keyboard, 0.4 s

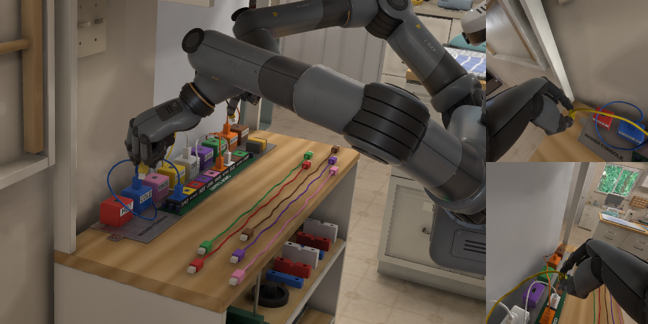R 17 443 1567, -34 90 26, 37 -13 92, 2, tips 15 33 123, 24 57 125, 6 45 64, -14 42 57. L -133 446 1192, -17 94 30, 86 0 50, 0, tips 13 -36 123, 25 -60 125, 6 -45 63, -13 -42 57. Base. Camera 607, 3 34 94, 100 -8 0

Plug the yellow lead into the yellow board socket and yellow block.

R> a37 f24 s106 k6 e12 j16 x2 thumb 2 0 0 L> a13 f9 s34 i16 q7
